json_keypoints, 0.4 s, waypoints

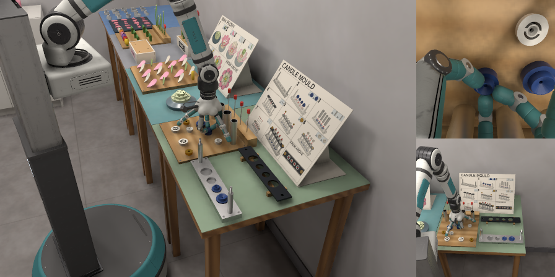R 478 -203 16, 0 0 -100, 90 44 0, 17, tips 0 -16 132, 113 -37 129, 9 13 133, -10 13 133, -113 -37 129. Camera -177 -1219 799, 45 69 -56, 84 -54 0
{"arm": {"points": [478.0, -203.0, 135.8, 461.2, -211.4, 15.9, 494.2, -195.2, 15.8], "thumb": [0.0, -16.2, 132.2], "index": [112.7, -36.7, 128.7], "middle": [9.2, 13.3, 132.7], "ring": [-9.9, 13.4, 132.8], "little": [-112.6, -36.8, 128.9]}}

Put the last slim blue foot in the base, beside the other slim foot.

{"arm": {"points": [478.2, -202.9, 134.5, 468.7, -207.9, 14.5, 487.4, -198.7, 14.4], "thumb": [0.0, -12.8, 130.4], "index": [109.8, -35.7, 131.7], "middle": [7.0, 10.5, 130.4], "ring": [-7.4, 10.7, 130.5], "little": [-109.5, -35.8, 131.9]}}
